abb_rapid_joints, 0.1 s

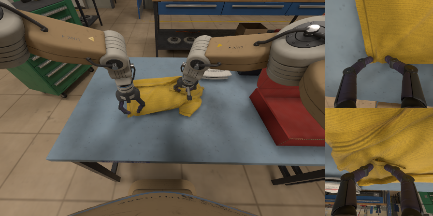R joints 101 0 -120 65 -56 -6 68, 582 -112 24, 46 -1 -89, 0 100 0, 25, tips 0 -21 146, 0 21 147. L joints 111 3 -128 80 -57 24 -91, 446 135 18, 0 0 -100, 19 -98 0, 27, tips 0 22 146, 0 -21 146. Torso joints 423. Base. Head 0 52. Camera 105 0 484, 61 0 -79, 0 -100 0
T_ROB_R: MoveAbsJ [101.3,0.4,-119.8,65.1,-55.6,-5.9,68.2], vmax, fine, tool0;
T_ROB_R: g_MoveTo 25.5;
T_ROB_R: Set_thumb [0.0,-21.4,146.1];
T_ROB_R: Set_index [0.0,20.7,146.6];
T_ROB_L: MoveAbsJ [110.6,3.5,-127.6,80.4,-56.7,23.5,-91.4], vmax, fine, tool0;
T_ROB_L: g_MoveTo 27.1;
T_ROB_L: Set_thumb [0.0,22.2,145.7];
T_ROB_L: Set_index [0.0,-21.5,146.3];
Set_torso [422.6];
Set_base [0.0,0.0,0.0];
Set_head [-0.1,52.0];

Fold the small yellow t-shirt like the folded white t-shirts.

T_ROB_R: MoveAbsJ [102.3,0.7,-119.1,66.0,-56.7,-5.4,68.5], vmax, fine, tool0;
T_ROB_R: g_MoveTo 26.4;
T_ROB_R: Set_thumb [0.0,-22.3,146.1];
T_ROB_R: Set_index [0.0,21.9,146.7];
T_ROB_L: MoveAbsJ [110.3,3.4,-127.6,80.3,-56.6,23.3,-91.4], vmax, fine, tool0;
T_ROB_L: g_MoveTo 26.9;
T_ROB_L: Set_thumb [0.0,21.6,145.4];
T_ROB_L: Set_index [0.0,-21.6,146.3];
Set_base [0.2,0.0,0.0];
